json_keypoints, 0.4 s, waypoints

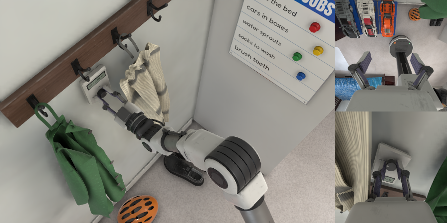R 779 -300 1222, 100 0 1, 1 91 -42, 28. L 564 248 1251, 0 0 -100, 0 -100 0, 96. Camera 300 -47 2113, 29 -34 -89, -75 -66 1
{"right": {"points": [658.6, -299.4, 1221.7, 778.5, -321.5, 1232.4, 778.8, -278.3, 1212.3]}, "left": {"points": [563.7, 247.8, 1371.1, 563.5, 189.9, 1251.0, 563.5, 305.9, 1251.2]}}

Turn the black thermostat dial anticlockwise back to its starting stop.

{"right": {"points": [658.6, -299.7, 1220.7, 778.5, -314.9, 1236.7, 778.7, -285.2, 1205.8]}, "left": {"points": [563.9, 247.7, 1371.0, 563.8, 189.8, 1251.0, 563.8, 305.8, 1251.1]}}
